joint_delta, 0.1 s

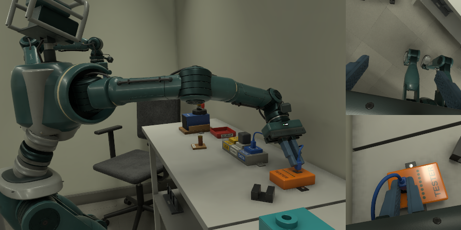R joints 99 63 -119 60 -113 92 -63, 431 -662 58, -31 -58 -76, -88 47 -1, 12. L joints -16 127 36 118 -51 86 -136, 346 274 244, 0 0 -100, 0 -100 0, 110. Torso joints 300. Base. Camera -327 -1000 364, 65 73 -20, 74 -67 -6

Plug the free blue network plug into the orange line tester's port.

R494499499496503494500489 L499502501499501500500500 B500500500
